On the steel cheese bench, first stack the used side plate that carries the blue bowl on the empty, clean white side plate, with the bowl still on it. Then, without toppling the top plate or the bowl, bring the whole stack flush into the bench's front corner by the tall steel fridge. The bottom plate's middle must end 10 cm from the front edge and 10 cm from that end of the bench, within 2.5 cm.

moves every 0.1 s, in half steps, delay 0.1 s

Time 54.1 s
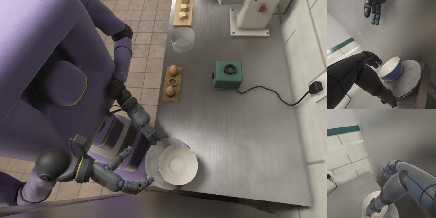C566 R472625263568560543557495418083t517489604i526592607m507592607e373647242 L473664299536585462442553562083t517511604i526408607m507408607e442643406

L505482522499508498500
L500490511
L500496504
hold
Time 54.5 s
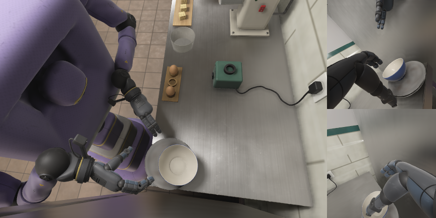C566 R472625263568560543557495418083t517489604i526592607m507592607e373647242 L474659304534584458447554565083t517511604i526408607m507408607e446638413

hold
hold
hold
hold
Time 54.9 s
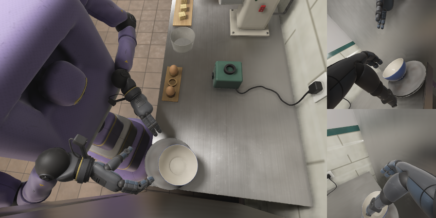C566 R472625263568560543557495418083t517489604i526592607m507592607e373647242 L475659304534584458447554565083t517511604i526408607m507408607e446638413

hold
hold
hold
hold
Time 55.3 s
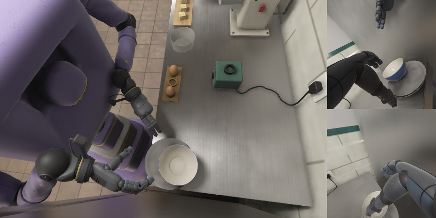C566 R472625263568560543557495418083t517489604i526592607m507592607e373647242 L475659304534584458447554565083t517511604i526408607m507408607e446638413

done
